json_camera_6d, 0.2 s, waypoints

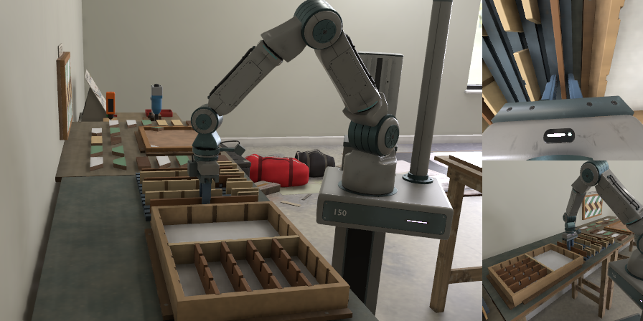R -95 111 1377, -5 96 27, 26 27 -93, 21. Base. Camera 502, 5 -96 -26
{"arm": {"position": [-0.095, 0.111, 1.377], "rotation": [0.966, -0.027, 0.259, 0.256, 0.270, -0.928], "gripper": 0.021}, "base": [0.000, 0.000, 0.000]}

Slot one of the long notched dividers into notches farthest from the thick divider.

{"arm": {"position": [-0.095, 0.112, 1.377], "rotation": [0.966, -0.027, 0.259, 0.256, 0.270, -0.928], "gripper": 0.000}, "base": [0.000, 0.000, 0.000]}
